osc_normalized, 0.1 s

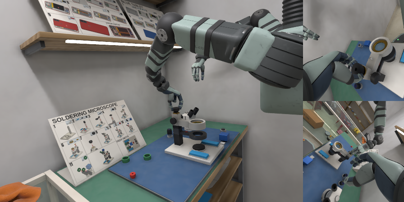R 471 -237 344, -1 0 -100, 9 100 0, 42, tips 13 12 104, 20 67 105, 6 67 105, -8 34 55. L 506 -21 223, 0 0 -100, 37 93 0, 30, tips 14 -18 104, 20 -61 105, 5 -60 106, -9 -35 47. Base. Camera 41 677 420, 65 -74 -18, -76 -65 -11

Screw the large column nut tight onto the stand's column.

[0.000, 0.000, 0.000, 0.000, 0.000, 0.000, -0.04, 0.000, 0.000, 0.000, 0.000, 0.000, 0.000, 0.000, 0.000, 0.000, 0.000, 0.000, 0.000, 0.003, 0.002, -0.001, -0.002, 0.000, -0.238, 0.62, -0.004, 0.007, -0.001, 0.000, 0.000, 0.000, 0.006, -0.002, 0.000, 0.000, 0.000, 0.000, 0.000, 0.000, 0.000]
